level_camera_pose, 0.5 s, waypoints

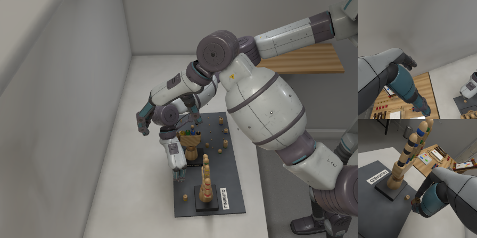R -58 1096 818, -1 100 -1, 20 0 -98, 5, tips 21 40 153, 24 76 155, 9 54 82. L -53 645 657, 0 100 0, 99 0 13, 119, tips 22 14 152, 30 -130 154, 6 -130 154. Base. Camera 1215, -4 69 72, 100 5 0
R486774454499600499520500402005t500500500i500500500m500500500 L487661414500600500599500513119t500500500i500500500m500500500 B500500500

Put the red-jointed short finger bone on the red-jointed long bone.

R485755479500600499507499400000t502512496i502488496m500501497
